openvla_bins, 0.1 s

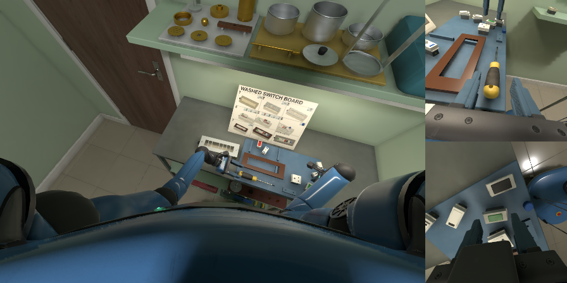R 510 226 831, 0 47 88, -59 71 -38, 52. L 142 158 866, 87 44 21, -32 84 -44, 52. Base. Camera 1752, 0 -47 -88

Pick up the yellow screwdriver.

128 128 128 128 128 128 141 130 129 132 128 129 129 142 128 128 128
